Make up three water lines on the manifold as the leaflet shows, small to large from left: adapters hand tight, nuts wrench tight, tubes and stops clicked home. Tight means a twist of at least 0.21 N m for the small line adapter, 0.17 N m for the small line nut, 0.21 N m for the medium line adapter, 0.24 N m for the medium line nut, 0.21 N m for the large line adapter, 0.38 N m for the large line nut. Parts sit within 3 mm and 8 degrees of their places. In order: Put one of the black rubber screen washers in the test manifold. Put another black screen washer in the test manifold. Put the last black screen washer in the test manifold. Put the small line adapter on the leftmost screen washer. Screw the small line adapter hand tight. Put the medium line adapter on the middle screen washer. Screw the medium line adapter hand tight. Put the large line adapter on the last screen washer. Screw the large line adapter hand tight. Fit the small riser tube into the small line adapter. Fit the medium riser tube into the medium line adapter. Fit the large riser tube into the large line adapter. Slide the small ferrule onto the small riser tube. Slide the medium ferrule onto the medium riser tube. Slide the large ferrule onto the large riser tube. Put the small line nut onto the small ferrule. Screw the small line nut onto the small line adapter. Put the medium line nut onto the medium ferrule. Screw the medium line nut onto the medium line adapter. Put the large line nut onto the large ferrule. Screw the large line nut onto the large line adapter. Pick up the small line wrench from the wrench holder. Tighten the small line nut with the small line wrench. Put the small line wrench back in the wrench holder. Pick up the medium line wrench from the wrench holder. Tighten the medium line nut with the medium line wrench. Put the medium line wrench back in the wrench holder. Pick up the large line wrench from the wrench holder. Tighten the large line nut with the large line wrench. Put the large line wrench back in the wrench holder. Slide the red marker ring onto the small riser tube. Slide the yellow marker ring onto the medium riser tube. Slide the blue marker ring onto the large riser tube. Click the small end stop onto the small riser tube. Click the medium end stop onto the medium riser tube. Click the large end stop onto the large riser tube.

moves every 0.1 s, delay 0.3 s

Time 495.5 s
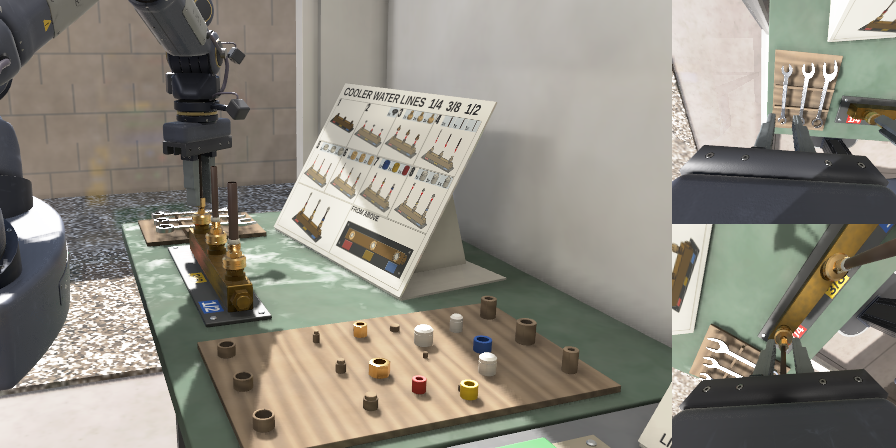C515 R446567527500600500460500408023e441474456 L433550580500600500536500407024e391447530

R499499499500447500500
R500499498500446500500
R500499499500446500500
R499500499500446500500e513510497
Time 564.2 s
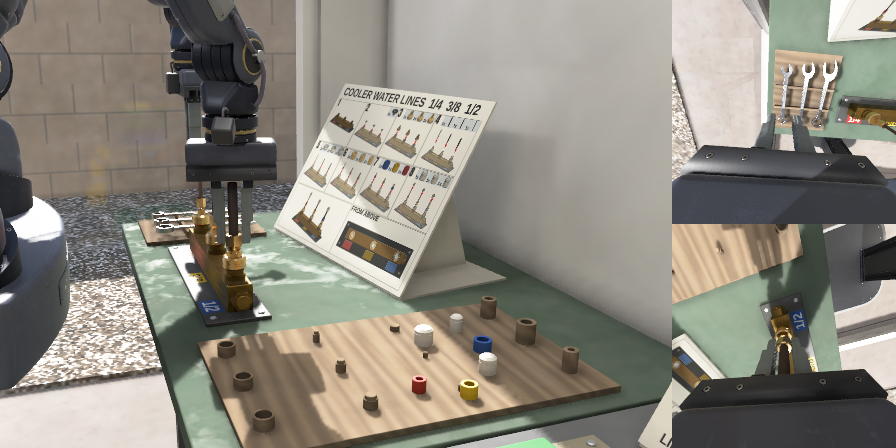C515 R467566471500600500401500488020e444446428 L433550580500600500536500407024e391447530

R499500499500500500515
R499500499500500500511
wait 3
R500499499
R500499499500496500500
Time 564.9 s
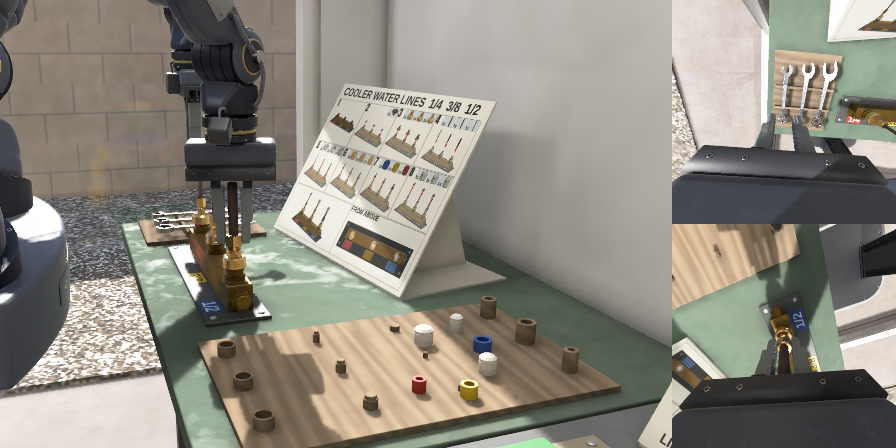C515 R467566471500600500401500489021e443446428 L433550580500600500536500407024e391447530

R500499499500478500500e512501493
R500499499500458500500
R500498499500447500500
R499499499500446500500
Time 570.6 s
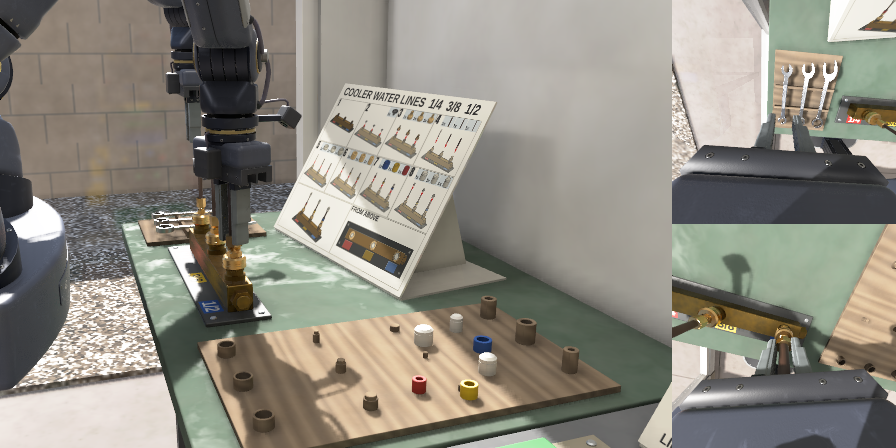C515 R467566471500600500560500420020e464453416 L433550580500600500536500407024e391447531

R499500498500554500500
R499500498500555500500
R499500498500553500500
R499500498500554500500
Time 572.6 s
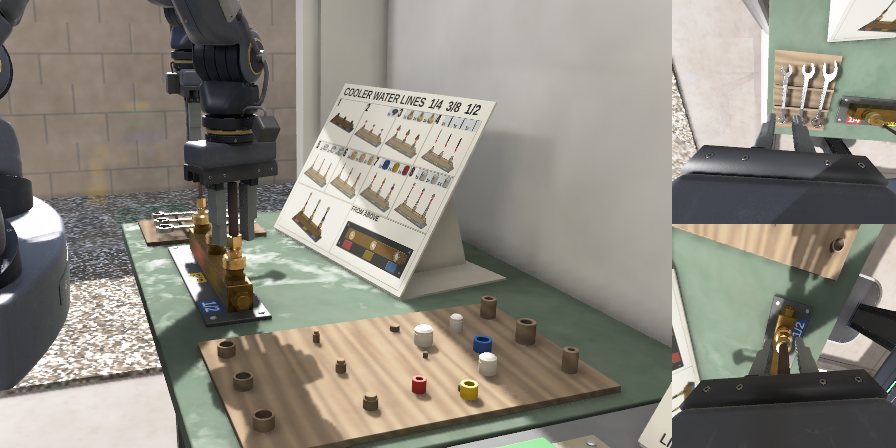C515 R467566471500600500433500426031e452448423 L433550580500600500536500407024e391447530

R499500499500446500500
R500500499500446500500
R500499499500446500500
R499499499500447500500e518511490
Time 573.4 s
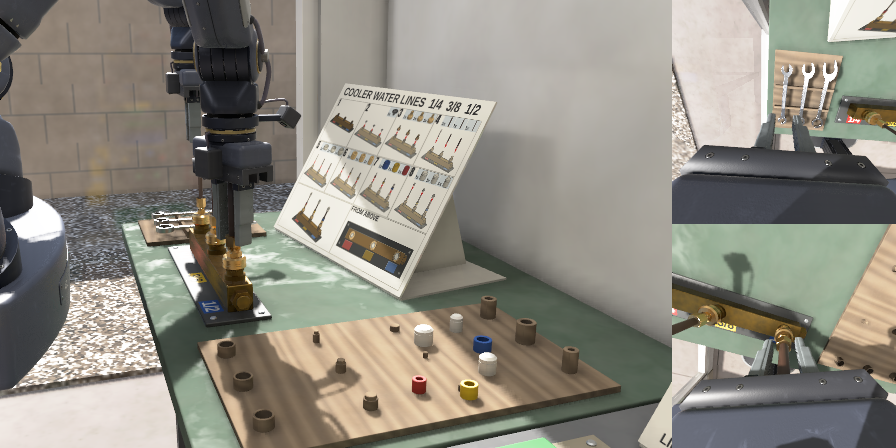C515 R467566471500600500576500435031e467454414 L433550580500600500536500407024e391447530

R499500499500446500500
R499500499500447500500e515514492
R499500498500445500500
R500500499500447500500
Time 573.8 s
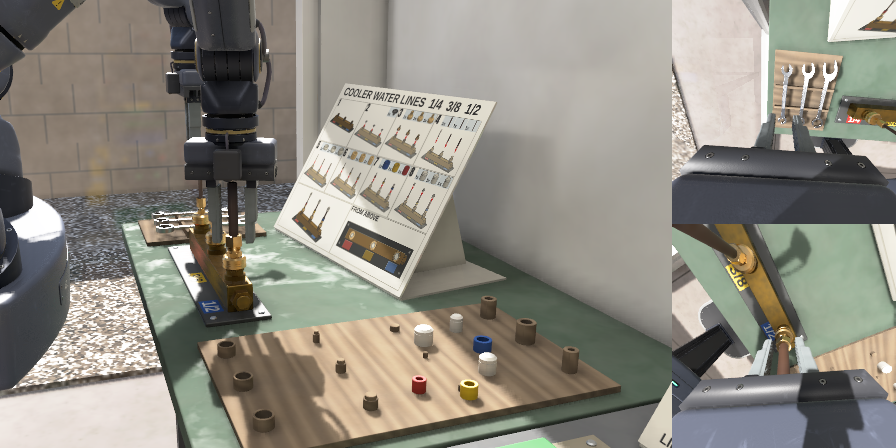C515 R468566471500600500599500511031e473459410 L433550580500600500536500407024e391447530

R499499499500446500500
R499499499500447500500
R500499499501446500500e512515493
R500500499501446500500
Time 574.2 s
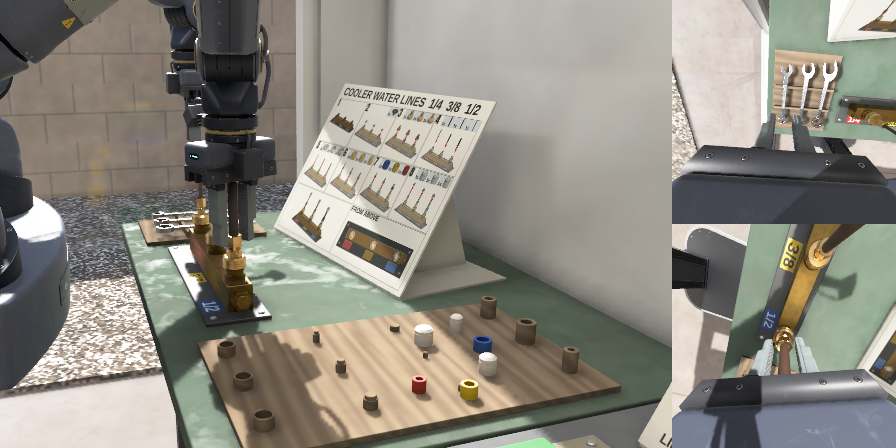C515 R468566471500600499561500579031e479464407 L433550580500600500536500407024e391447530

R499500498500445500500
R499500499500450500500
R499499499500469500500
R500499499500488500500
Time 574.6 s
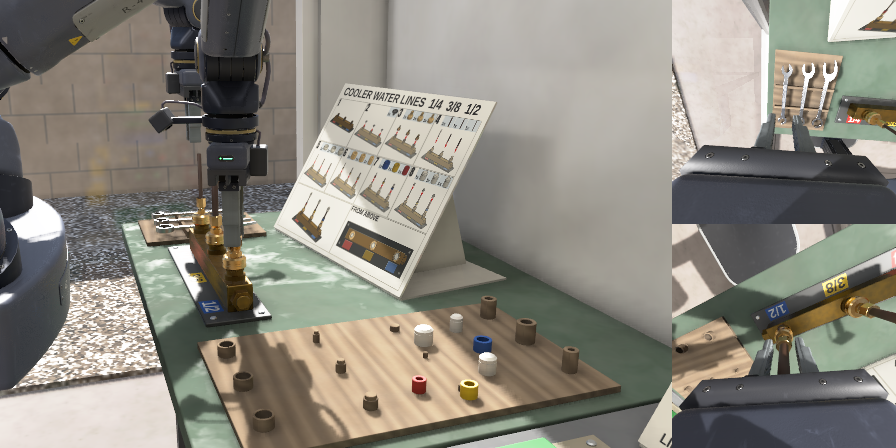C515 R468566471500600500486500599031e484470405 L433550580500600500536500407024e391447530

hold
hold
R499500499501500500484
hold
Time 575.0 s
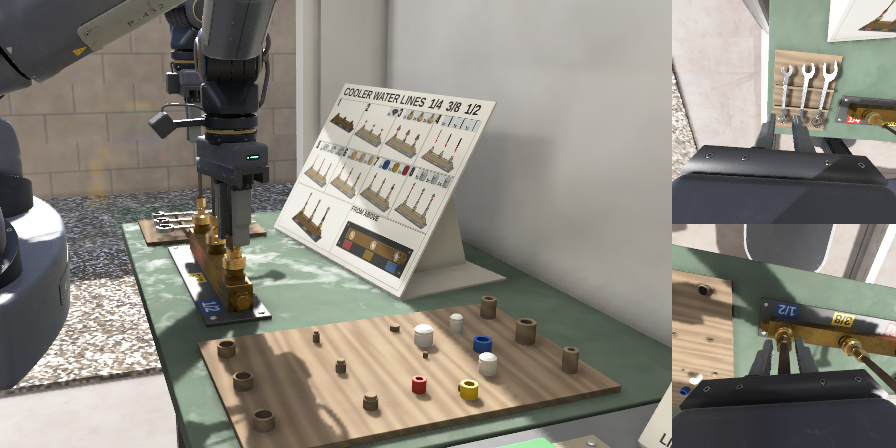C515 R468566471500600500441500581031e486473404 L433550580500600500536500407024e391447530

hold
hold
hold
hold
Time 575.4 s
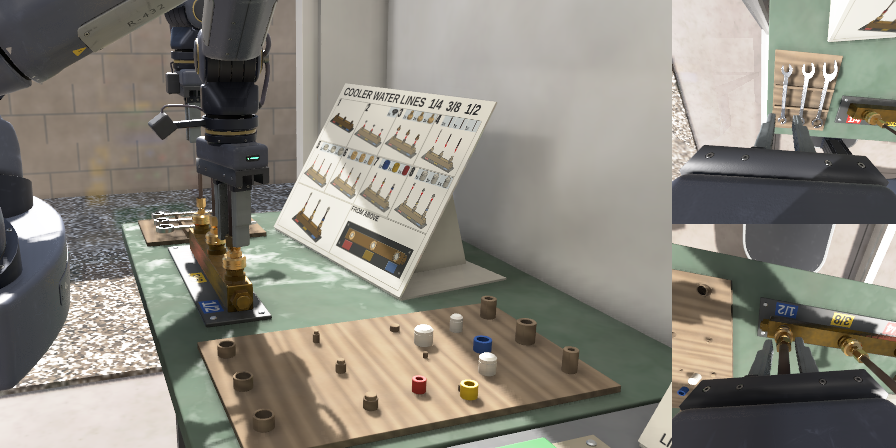C515 R467566471500600500441500581031e486473403 L433550580500600500536500407024e391447530

R500499499500504500500e501502500
R499499499500522500494e498498502
R499499499500542500500
R499499499500552500500
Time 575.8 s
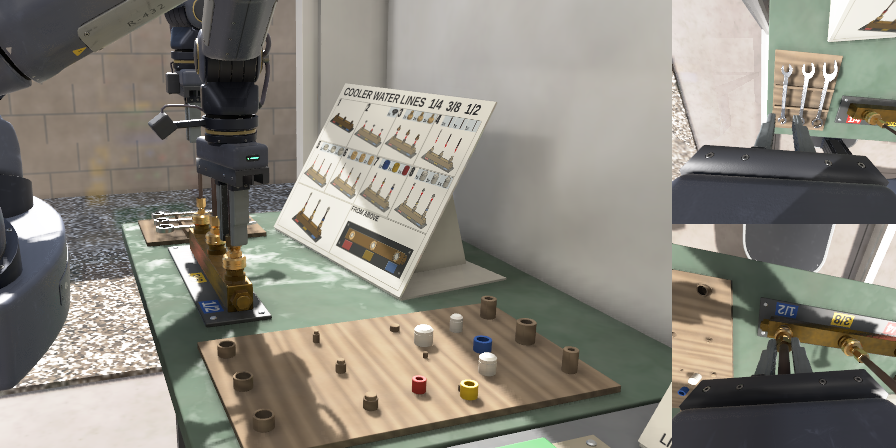C515 R467566471500600500442500581020e486473403 L433550580500600500536500407024e391447530

R499499498500554500500
R499499498500554500500e491489506
R499500498500553500500
R499500498500555500500
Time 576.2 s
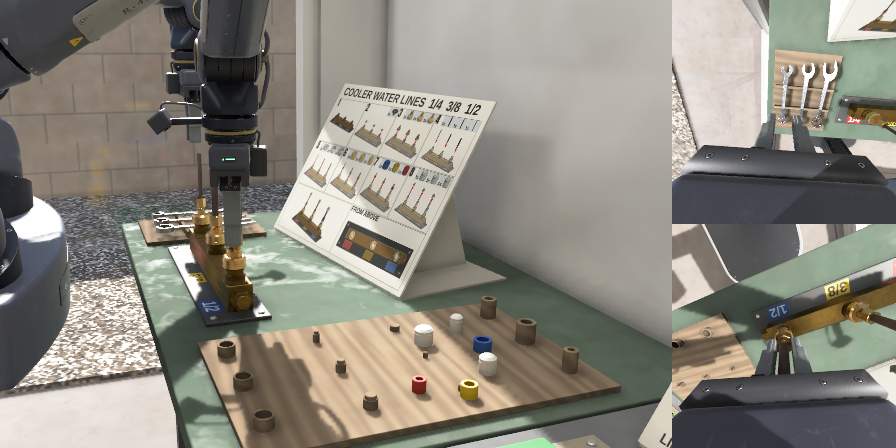C515 R467566471500600500500500600020e483469405 L433550580500600500536500407024e391447530

R499500498499554500500
R499500498499554500500
R499500498500554500500e489490507
R499500498500555500500
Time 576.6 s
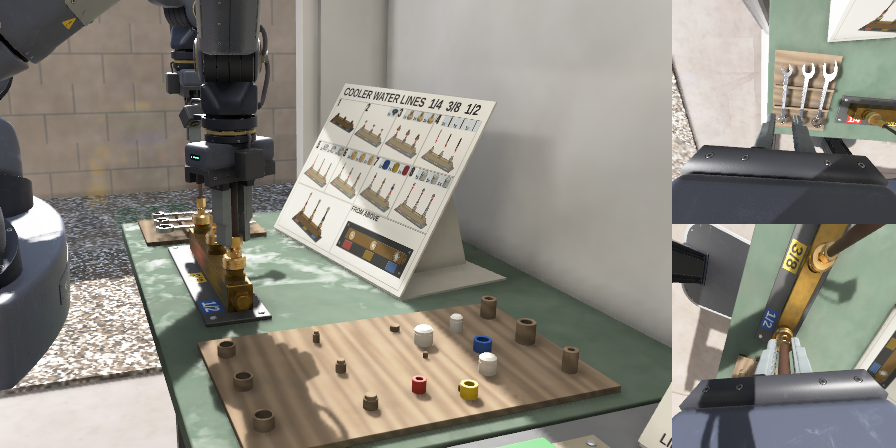C515 R467567471500600500572500569020e479464407 L433550580500600500536500407024e391447530

R499500498500553500500
R499500498500554500500
R499500498500554501500
R499500498500555500500
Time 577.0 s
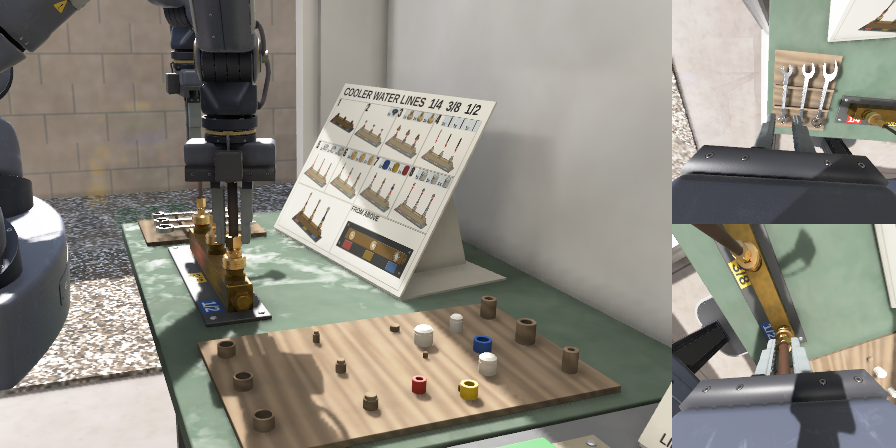C515 R468567471500600500600500496020e473459411 L433550580500600500536500407024e391447530

R499500498500554500500e486492509
R499500498500554500500
R498500498500555500500
R498500498500554500500
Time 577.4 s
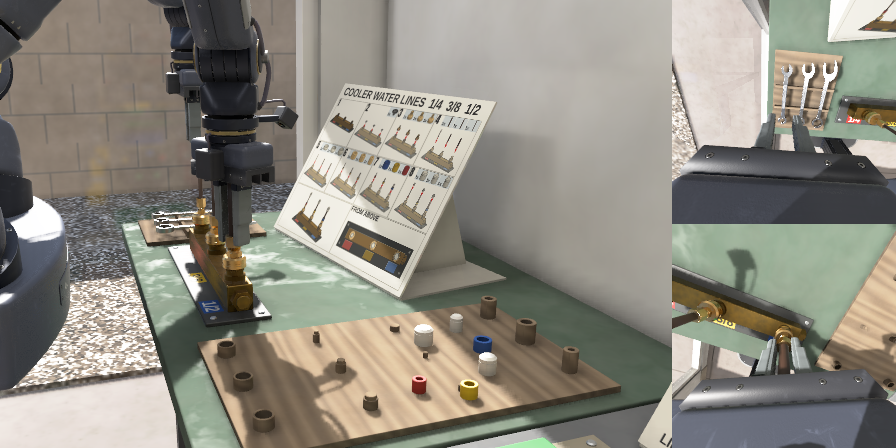C515 R468567471500600500567500426020e466454414 L433550580500600500536500407024e391447530

R498500498500553500500
R498500498500553500500
R498500498500555500500e485496511
R499500498500555500500
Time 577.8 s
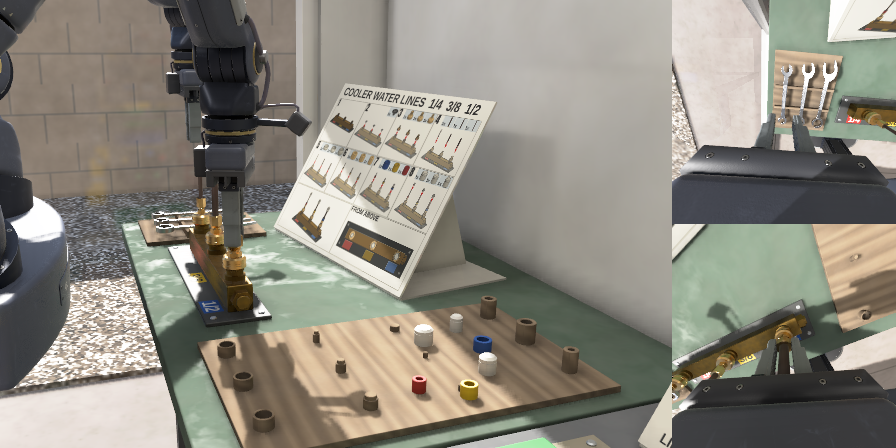C515 R468567471500600500493500400020e459450419 L433550580500600500536500407024e391447530

R499500499500555500500
R499500499500554500500
R499500499500550500514
R499500499500532500511
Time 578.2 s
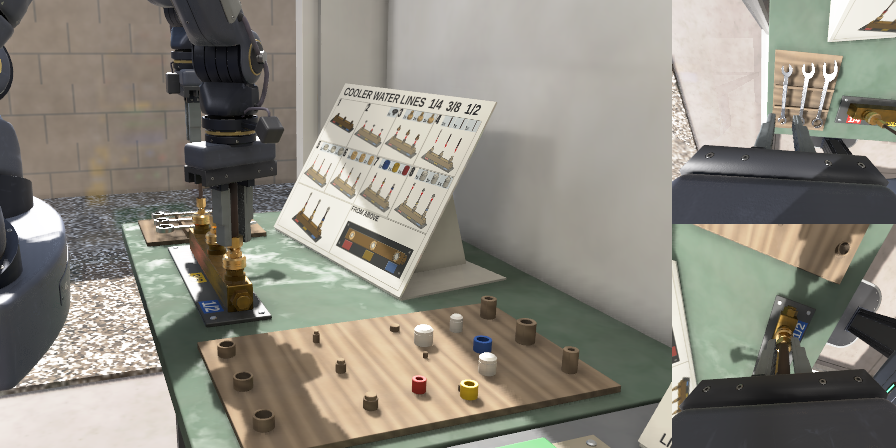C515 R468567471500600500423500436020e452448423 L433550580500600500536500407024e391447530

hold
hold
hold
hold
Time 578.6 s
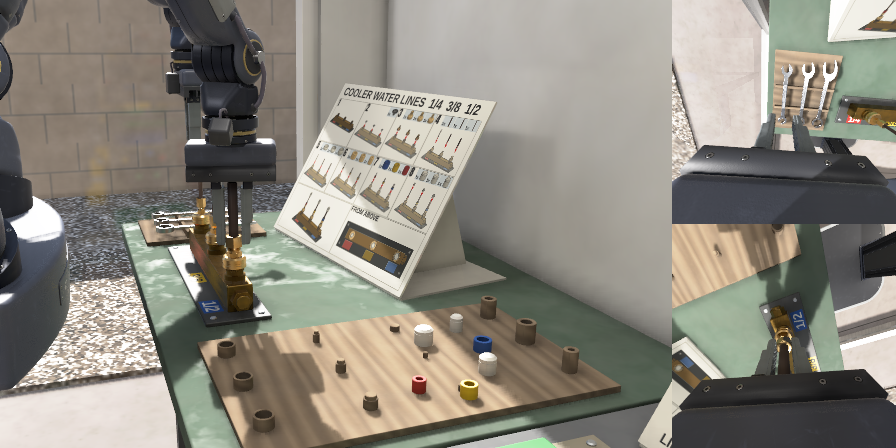C515 R467567471500600500401500490021e445447428 L433550580500600500536500407024e391447530

R499499499500496500500
R499499499500478500500
R500499499501458500500
R500499498501447500500e522504486
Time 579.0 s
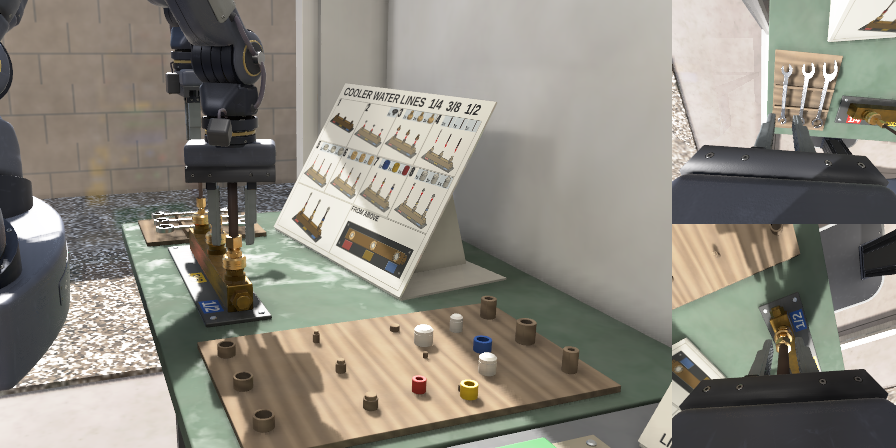C515 R467567471500600500401500489031e445447428 L433550580500600500536500407024e391447530

R500499498500446500500
R500499499500446500500
R499500499500445500500
R499500499500446500500
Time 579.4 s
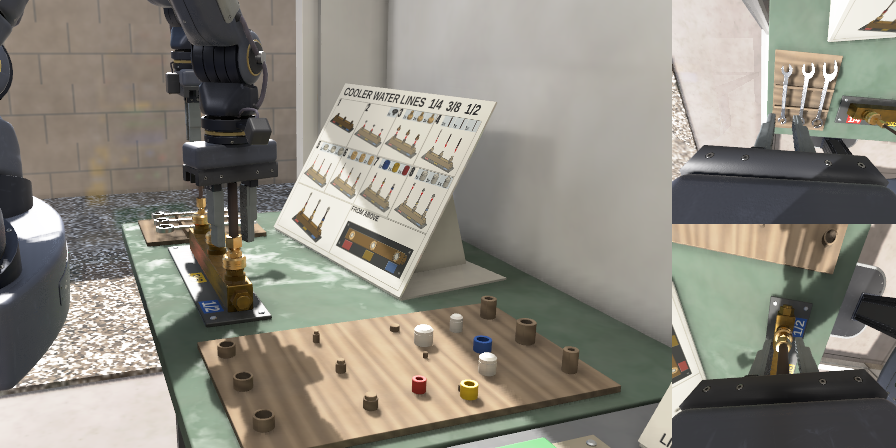C515 R467567471500600500425500433031e450447424 L433550580500600500536500407024e391447530

R499500499500446500500
R500499499500446500500e521509488
R500499498500446500500
R500500499500446500500
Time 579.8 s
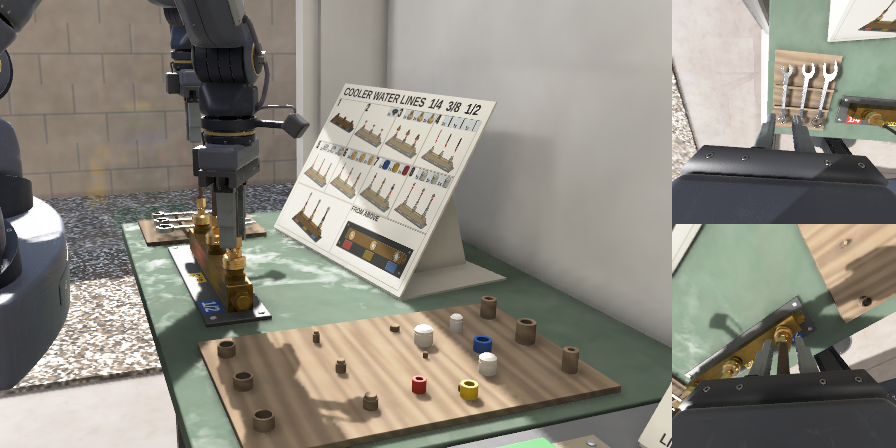C515 R467567471500600500497500400031e458450420 L433550580500600500536500407024e391447530

R499500499500446500500
R499499499500446500500
R499499498500446500500
R499500499500447500500
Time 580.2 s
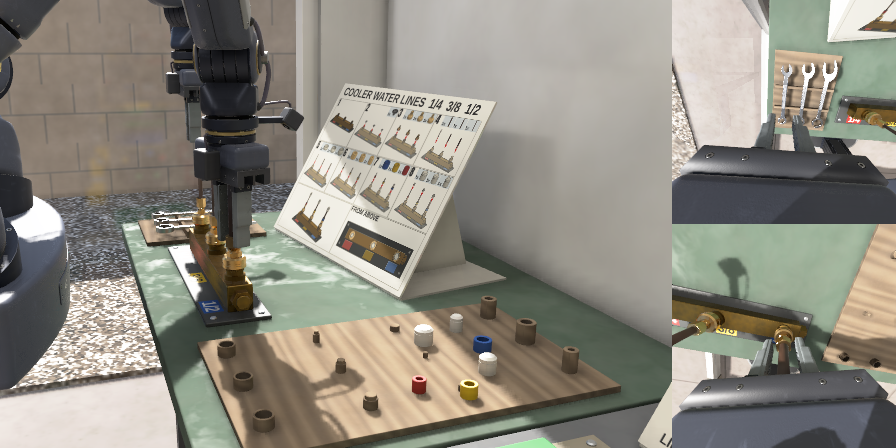C515 R467567471500600500570500428031e466453415 L433550580500600500536500407024e391447531

R499500499500447500500e516514491
R500500499500446500500
R500499499500445500500
R499499499500445500500
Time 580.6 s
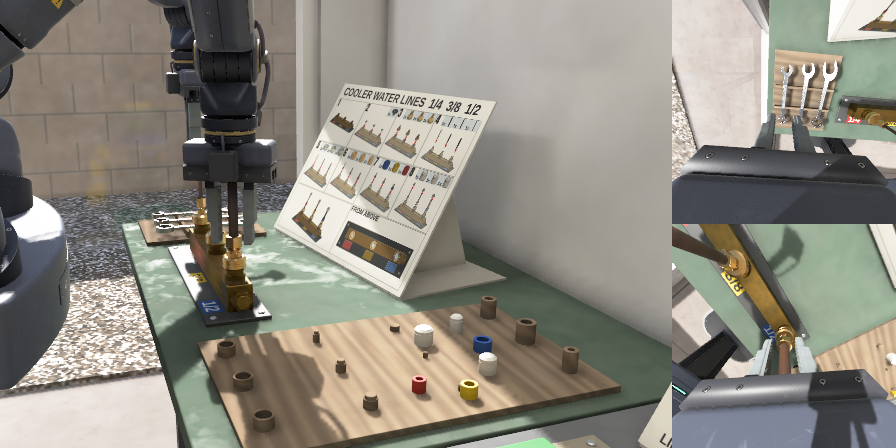C515 R467567471500600500600500500031e472458411 L433550580500600500536500407024e391447531

R499500499500446500500
R500500499500446500500
R500500499500447500500e513515493
R500499498500446500500
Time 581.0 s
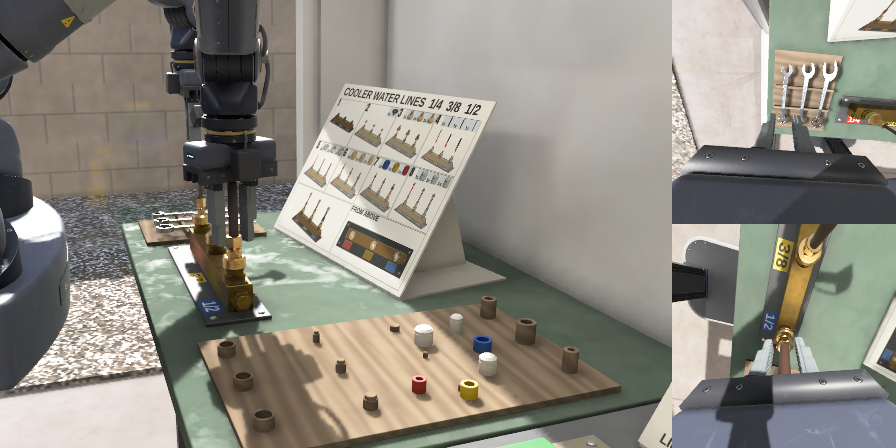C515 R467567471500600500568500573031e478463408 L433550580500600500536500407024e391447530

R499500498501446500500
R499500499501447500500
R499500499500449500500
R500499499500467500500e507511497
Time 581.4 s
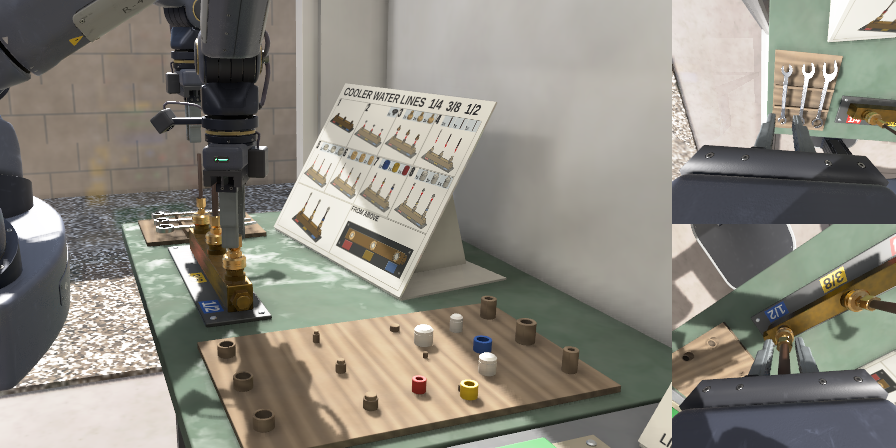C515 R468567471500600500496500600031e483469405 L433550580500600500536500407024e391447530

hold
hold
hold
R499499499500500500484
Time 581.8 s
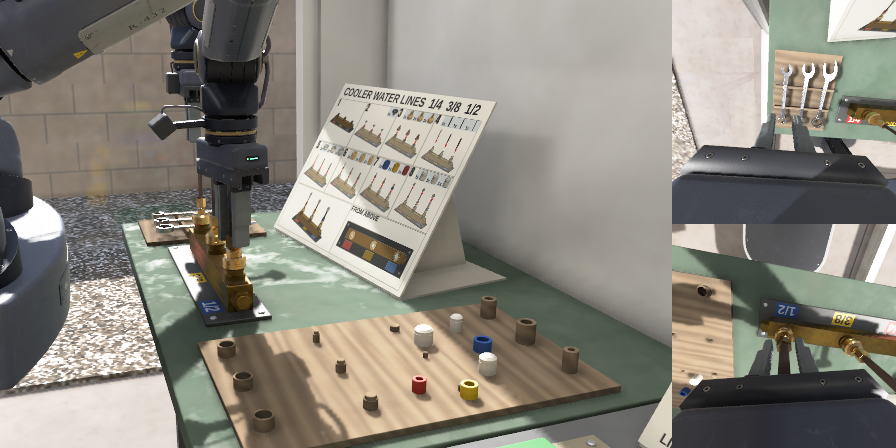C515 R467567471500600500441500581031e486474403 L433550580500600500536500407024e391447530

hold
hold
hold
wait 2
R500500499500512500494
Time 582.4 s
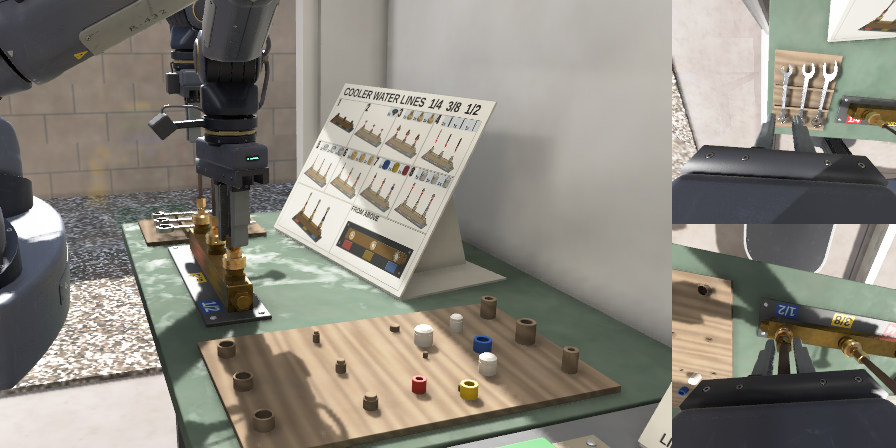C515 R467567471500600500441500581020e487474403 L433550580500600500536500407024e391447530

R499500499500534500500
R499500499500549500500
R499500499500554500500
R499500499500555500500e491488505
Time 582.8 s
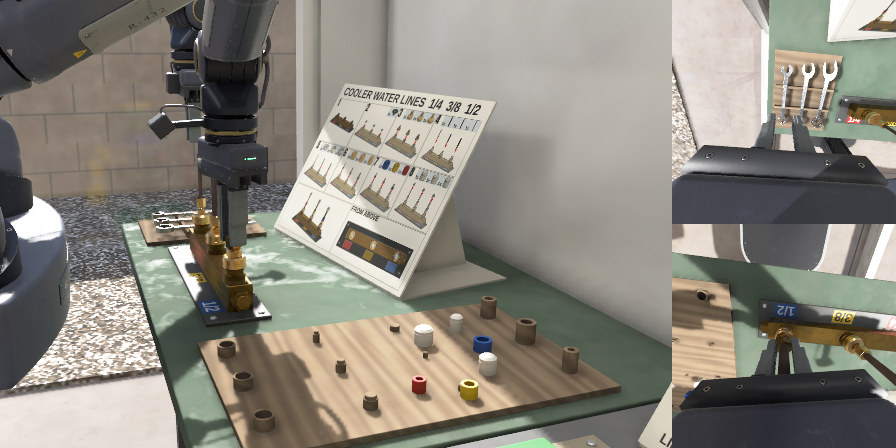C515 R467567471500600500452500588020e486474403 L433550580500600500536500407024e391447530

R499500499500554500500
R499500498500555500500
R499500498500554500500
R499500498499554500500e489489507
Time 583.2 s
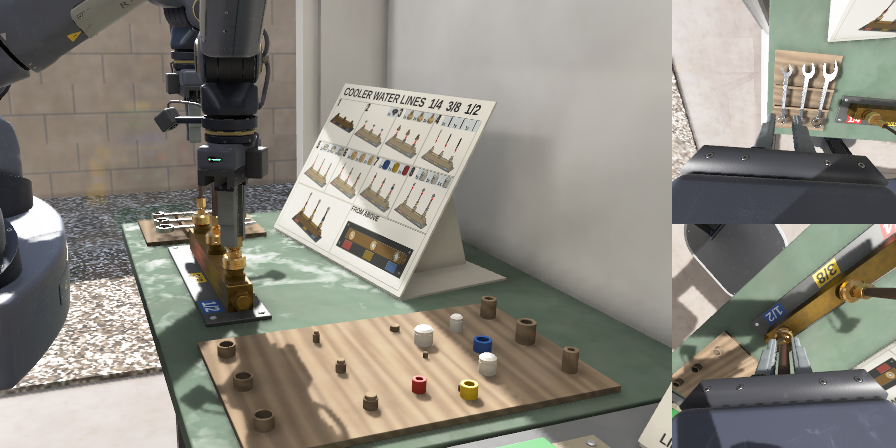C515 R467567471500600500529500596020e482468406 L433550580500600500536500407024e391447531

R499500498499554500500
R499500498500554500500
R499500498500554500500
R499500498499555500500e488490508
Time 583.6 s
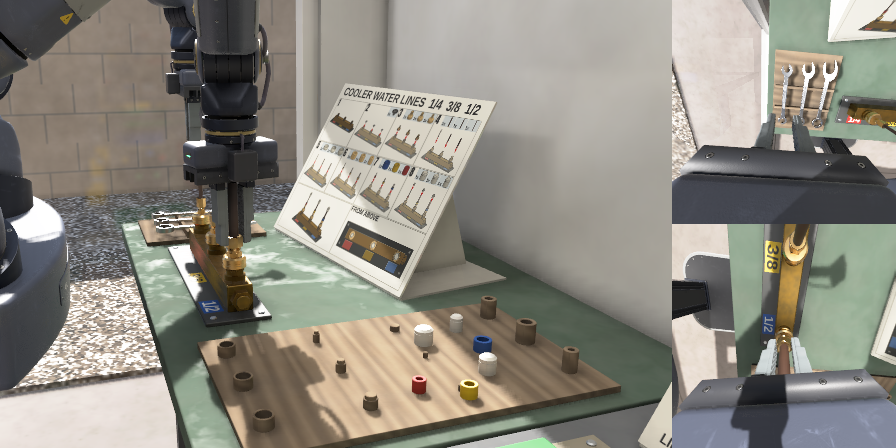C515 R467567472500600500589500546020e477462408 L433550580500600500536500407024e391447530

R498500498499554500500
R498500498500555500500
R498500498500554500500
R498500498500554500500
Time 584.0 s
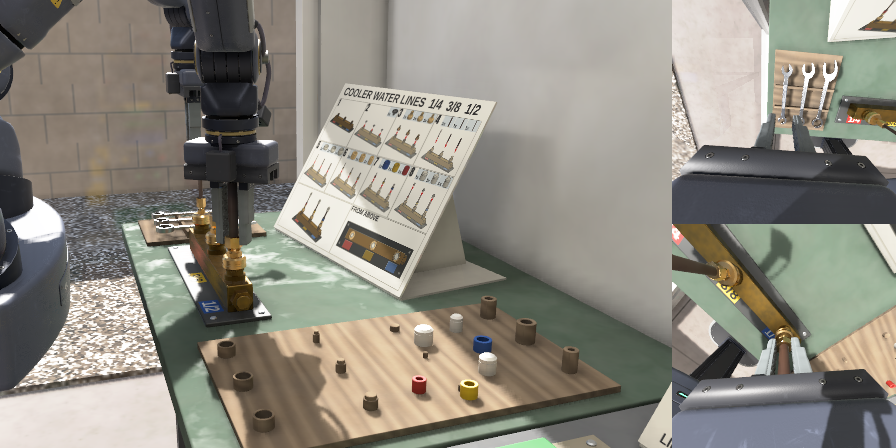C515 R468567472500600500594500467020e471457412 L433550580500600500536500407024e391447530

R498500498500554500500
R498500498500555501500e486493510
R498500498500553500500
R498500498500553500500
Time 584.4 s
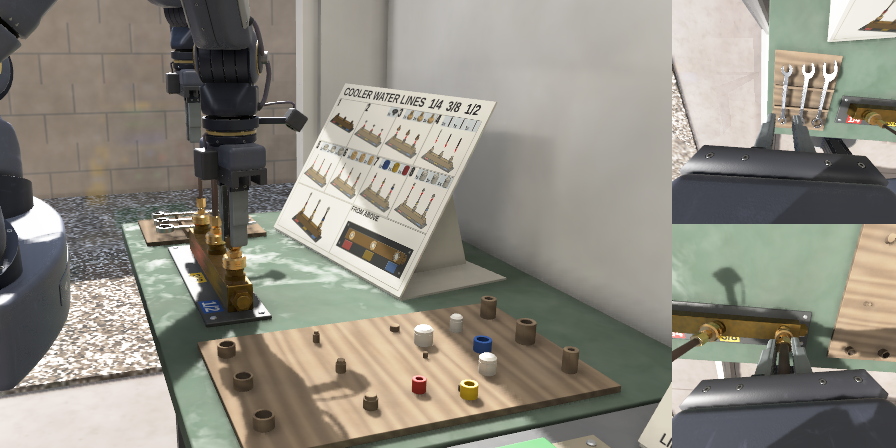C515 R468567471500600500542500409020e464453416 L433550580500600500536500407024e391447530

R498500499500554500500
R498500499500554500500e485496511
R498500499500554500500
R498500499500554500500
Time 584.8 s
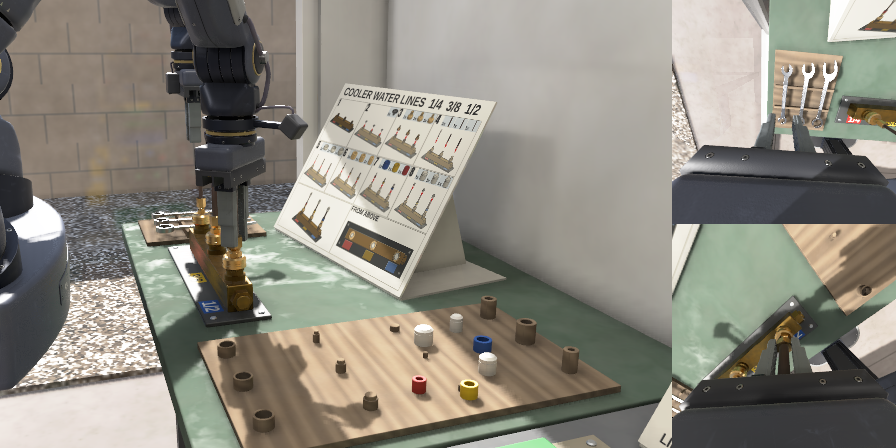C515 R468567471500600500464500407020e457449420 L433550580500600500536500407024e391447530

R498500499500554500500
R498500499500542500515
R498500499500520500511
hold
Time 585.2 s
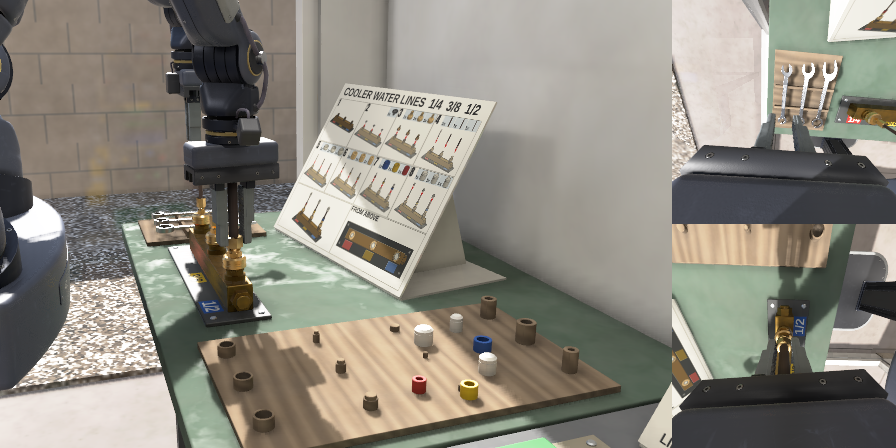C515 R468567471500600500407500463020e450447425 L433550580500600500536500407024e391447530

hold
hold
hold
R500499499500488500500
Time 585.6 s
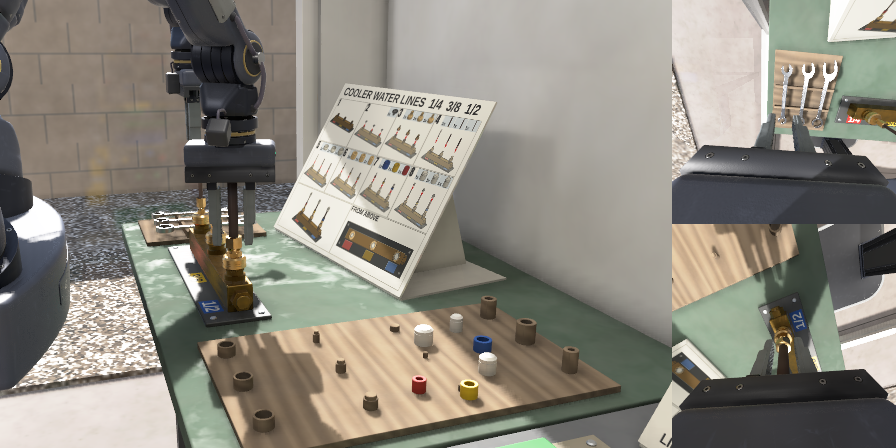C515 R467567471500600500400500490034e445447428 L433550580500600500536500407024e391447530

R500499499500466500500
R500499499501451500500
R500500499501447500500e522505486
R499500499500446500500
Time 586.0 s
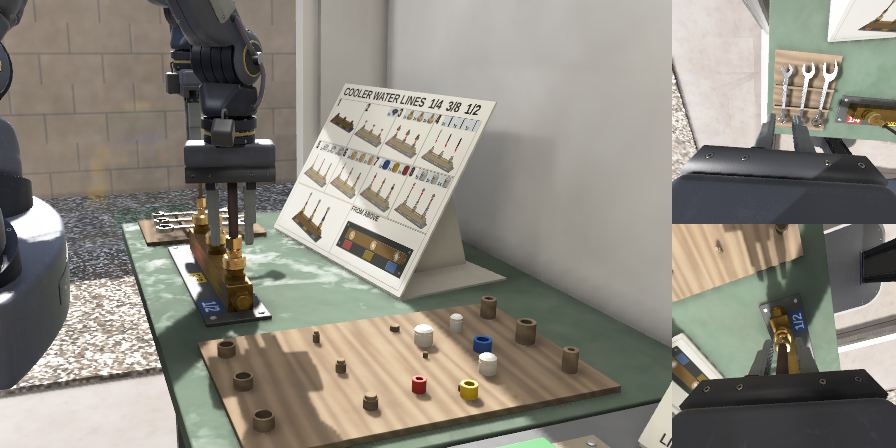C515 R467567471500600500403500476031e446447427 L432550580500600500536500407024e391447530

R499499499500446500500
R500499499500446500500
R500499498500446500500
R500500499500446500500
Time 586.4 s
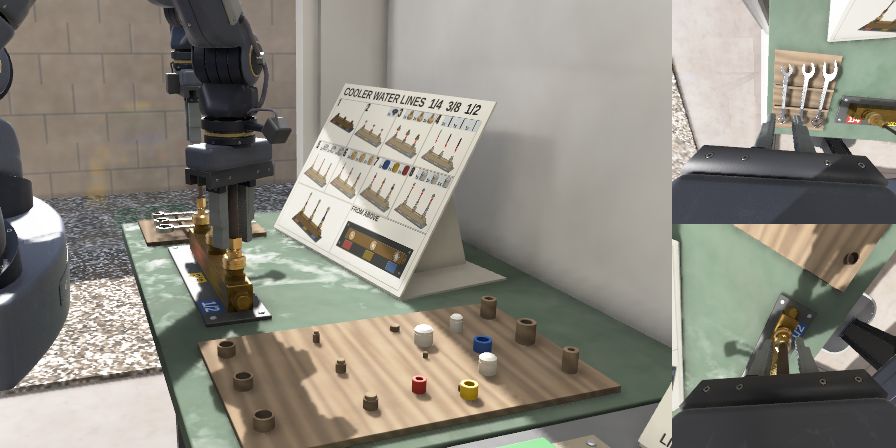C515 R467567471500600500449500414031e454448422 L433550580500600500536500407024e391447530

R499500499500447500500e519510489
R499500499500446500500
R499499499500445500500
R499499499500445500500
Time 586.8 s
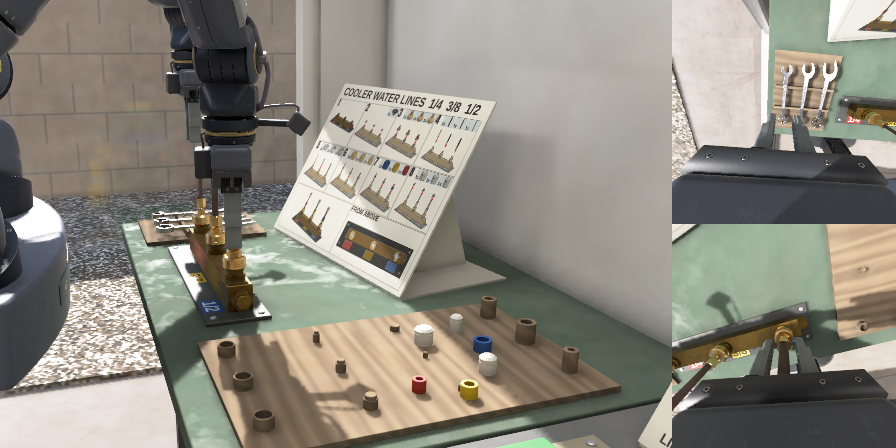C515 R467567471500600500526500403031e461451418 L433550580500600500536500407024e391447530

R500500499500447500500
R500500499500447500500
R499500498500446500500
R499499498500446500500e517514491
